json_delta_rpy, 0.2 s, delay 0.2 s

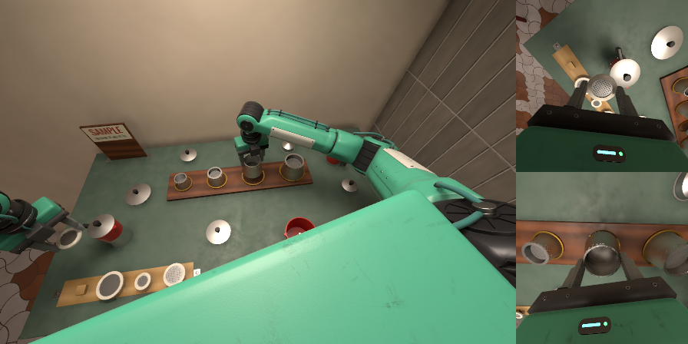R 572 -174 116, 0 0 -100, -2 -100 0, 67. L 448 387 193, 1 0 -100, 60 -80 1, 55. Base. Camera 123 -25 716, 53 -21 -82, -36 -93 0

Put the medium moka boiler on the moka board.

{"right": {"position": {"x": -2.3, "y": -0.3, "z": -5.5}, "grip": 0.51}, "left": {"grip": 0.42}}
